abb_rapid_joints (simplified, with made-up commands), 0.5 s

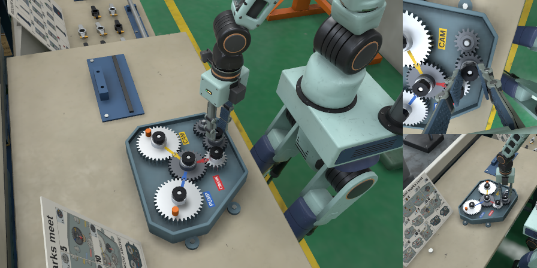R joints -12 9 -19 146 6 26 -127, 298 -32 101, 0 -1 -100, -91 -42 0, 31. Torso joints 405. Base. Camera 605 551 828, -27 -60 -75, -94 34 7
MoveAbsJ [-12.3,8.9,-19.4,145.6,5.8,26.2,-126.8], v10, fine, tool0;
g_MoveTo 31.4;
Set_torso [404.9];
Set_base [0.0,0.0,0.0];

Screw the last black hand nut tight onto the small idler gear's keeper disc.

g_MoveTo 46.0;
